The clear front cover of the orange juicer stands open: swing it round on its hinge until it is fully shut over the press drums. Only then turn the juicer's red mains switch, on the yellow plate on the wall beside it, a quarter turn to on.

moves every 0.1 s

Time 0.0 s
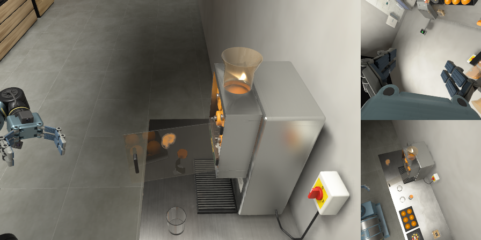C541 R404647383559507419575532557120

R500499498500500500492
R505500498503500500500
R511502497507499501479
R519504496512499502500
R525506495517498503482
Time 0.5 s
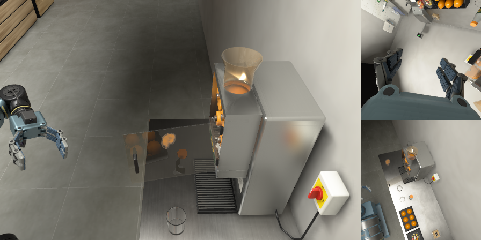C541 R407648382559514421574528561098

R529507495520498503500
R529507492520497503482
R529507491520497503500
R528507490520497503482
R529507491521498503500
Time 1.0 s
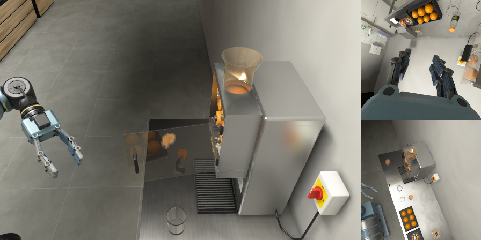C541 R423653379561545434571507570057

R528507490520497503483
R529507490520497503500
R528508489520497503483
R529508490521498503500
R528507490520498503483
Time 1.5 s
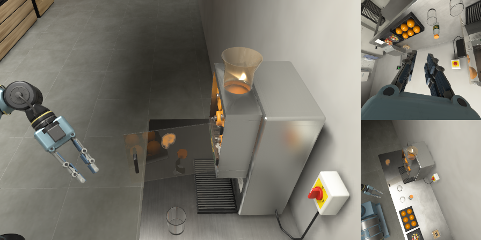C541 R437657375560568457568485572026

R529507491520497503500
R528507492520497503481
R528507493520497503500
R529506495520498503500
R529506496520498503500
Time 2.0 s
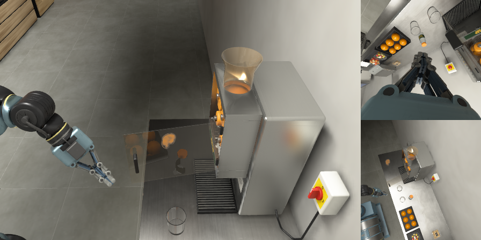C541 R450660372557580483567467567000

R530506498520498503500
R530505500520497503500
R530504502520497503500
R529504505520498503500
R528504507520498503500
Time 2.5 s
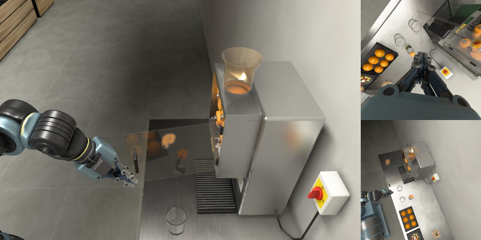C541 R466663374553583517567447553000

R528504509521498503500
R528503510521498503500
R527503512520498503500
R526503514518498503500
R525502516514498502500
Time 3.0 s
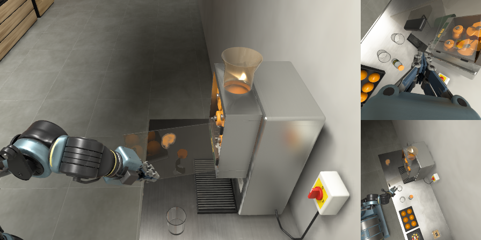C541 R480665381548575545568436536000

R523502515
R516501511
hold
R501499499501500500500
hold
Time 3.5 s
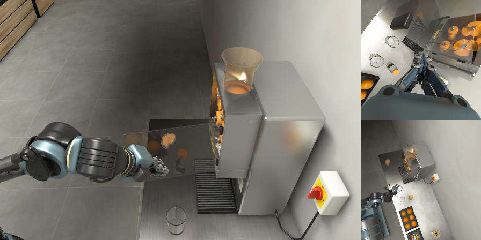C541 R485665385547574549568435534000

hold
R500500499
hold
R500500498
R501499497
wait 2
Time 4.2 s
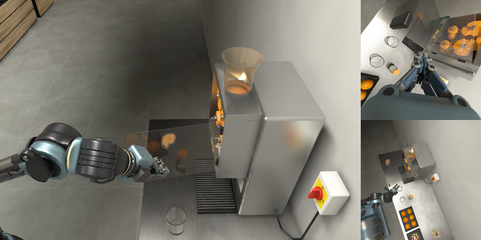C541 R485665384547573549568435533000

hold
R495501508500501500500
R491501518500503500500
R488502528501504500500
R491503531501504499500
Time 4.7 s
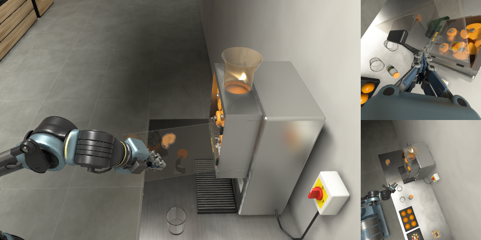C541 R483666391549573548569434531000

R492504538501505499500
R494504542501505499500
R496503549502506499500
R500501552502506498500
R505500554502507498500
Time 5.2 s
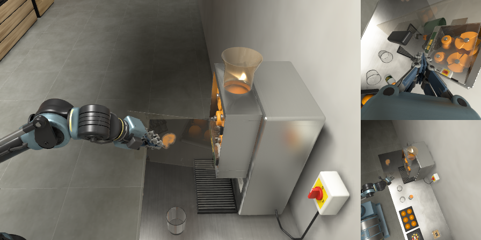C541 R480667417555571543570432522000

R511500553502507498500
R518499552502507498500
R524499550502506498500
R530499546502506498500
R535500543502506498500
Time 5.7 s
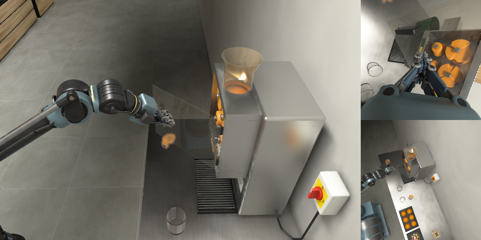C541 R492667443563568538570429512000

R541500539502507498500
R545500534501507498500
R548499528501507498500
R549500522501506498500
R544500515502505498500
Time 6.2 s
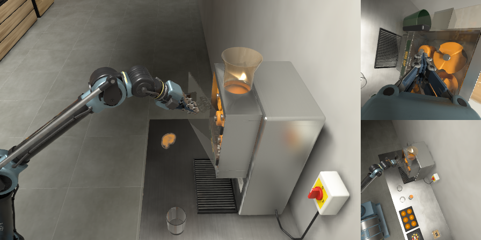C541 R514668459568566531569428503000

R537500509501504498500
R528499504501503498500
R523499501
R518499499
R514500498
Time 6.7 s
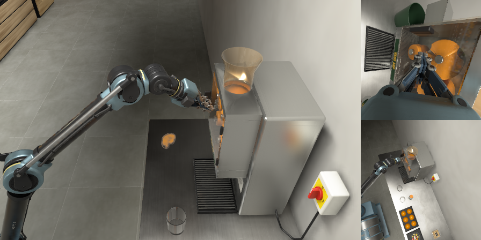C541 R526668461570565529568427500000

R509500498
hold
hold
hold
R495501493
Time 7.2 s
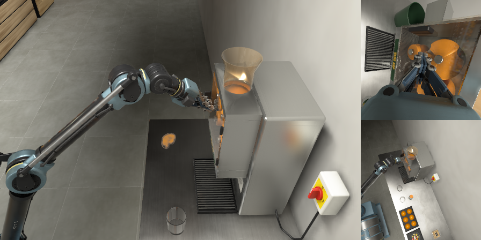C541 R527668461570565528568427499000

R483502486501499499500
R472504475504501499500
R466507467507503499500
R465509458511505498500
R469511451514506498500
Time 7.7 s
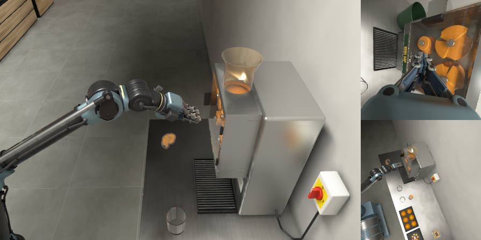C541 R512671447574559532565426487000

R476512448516508498500
R484513448516509498500
R491513450516510497500
R496512451516511496500
R500512454516511496500
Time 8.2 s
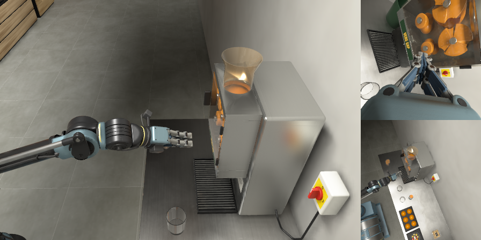C541 R506677422583544535556430456000

R505512455516511496510
R511511456516511495507
R515511457516511495510
R520510459515511495500
R524510461516511495512
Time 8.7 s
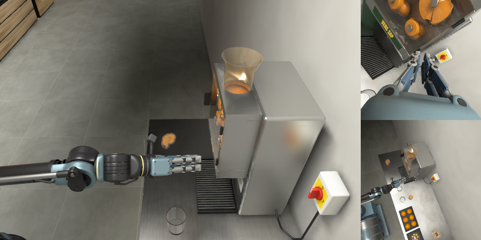C541 R513683402592527529539442429014

R529509464516510494500
R533509466516510494514
R537508469516510495500
R541507471517510495513
R546506475517509495500
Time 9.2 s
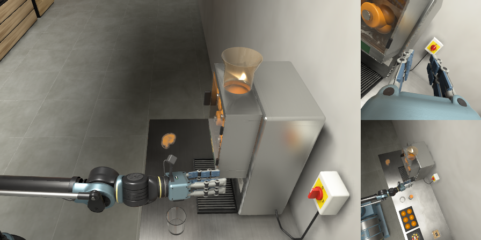C541 R531687387598510518521463410046

R550506477517509496505
R553505480517508496500
R555504483517508497500
R558504486515507498500
R558502490514507498500
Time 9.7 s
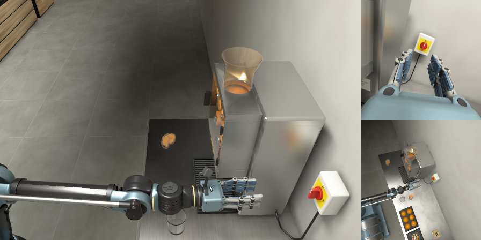C541 R558689379600502507507489401050

R558501493511505498500
R555501496509504499500
R546500497505502499500
R534500500
R519498500
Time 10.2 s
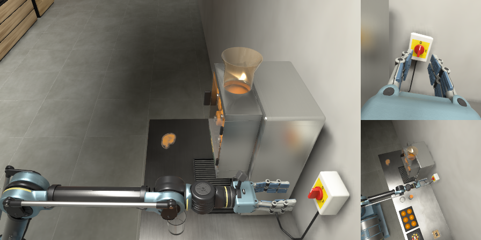C541 R581690377600500502502500400050

hold
R500498500
hold
hold
R509499500500500500496
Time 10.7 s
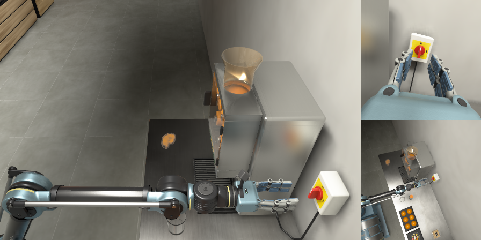C541 R582690378600500502502500400049

R519499501500500500489
R528500502
R528499502501500500497
R527500501
R522500500500500500497
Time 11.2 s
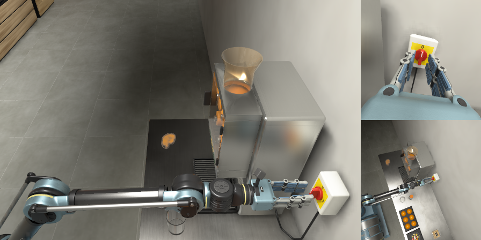C541 R595690379600500502502500400033

R518500499
R515499499
R509499499
hold
hold
R500500498500500500468
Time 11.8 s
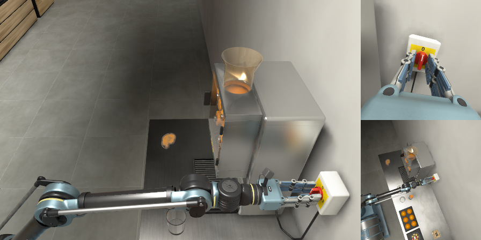C541 R600690379600500502502500400032

hold
hold
R500499499
hold
hold
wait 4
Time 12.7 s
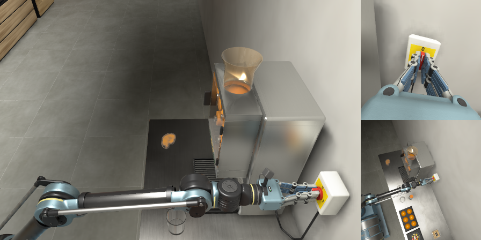C541 R600690379600500502502500400010

R500500499514500500500
R500500499529500500500
R500500499543500501500
R500500499550500501500
R500500498554500501500
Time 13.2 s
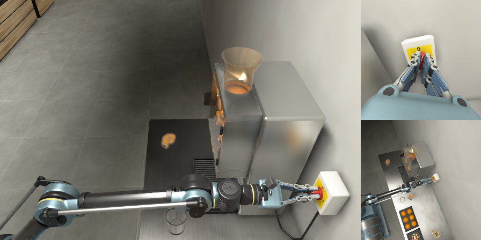C541 R600690379600500502502549413010

R500499497555500501500
R500499496555500501500
R500499496553500501500
R500499496546499501500
R500499495537499501500
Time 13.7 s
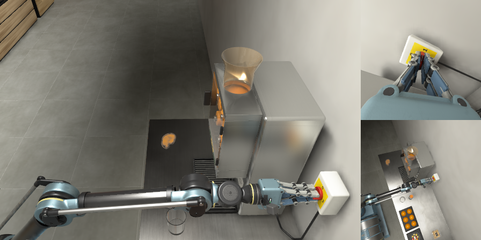C541 R600690379600500500501599485010

R500499495522499500500
hold
R501499495504499500500
hold
hold
R501499496502499500524
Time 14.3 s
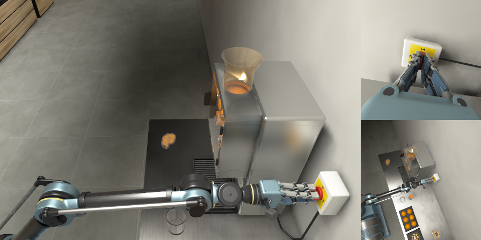C541 R600690379600499500501600500010

R499499496500499500535
R488499498
R475499498501499501540
R460499497501499501540
R451500495500500501540
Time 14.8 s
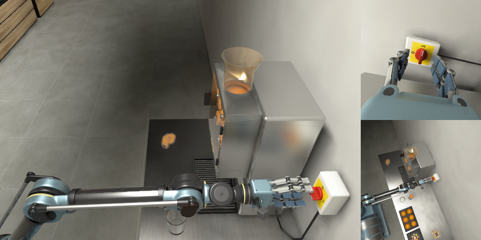C541 R591690380600499501501600500080

R446499495500500501540
R449500496
R459500496
R471499496
R486499496
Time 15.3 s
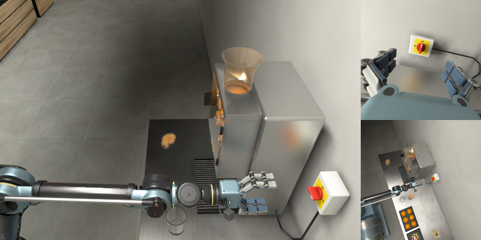C541 R569690379600499501501600500120

hold
hold
hold
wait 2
R500500493
R500499491
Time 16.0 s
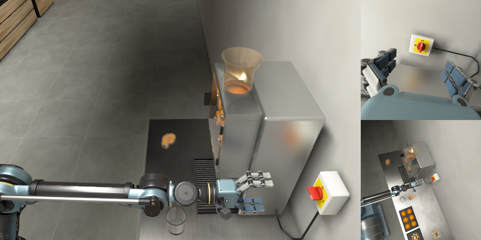C541 R568690380600499501501600500120

R500499490
hold
hold
hold
R500499490
hold
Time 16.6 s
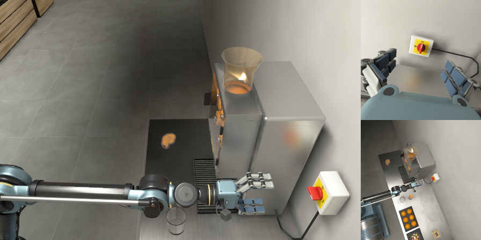C541 R568690378600499501501600500120

hold
hold
R500500494
hold
hold
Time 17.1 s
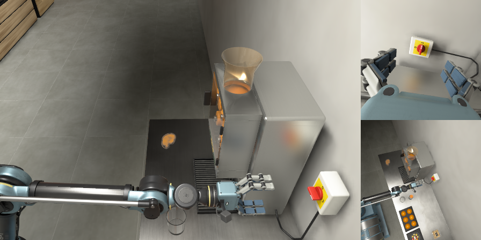C541 R568690377600499500501600500120

hold
hold
hold
hold
hold
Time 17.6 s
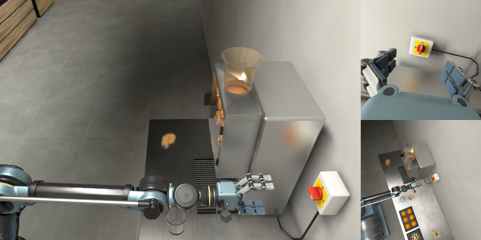C541 R568690377600499500501600500120

done
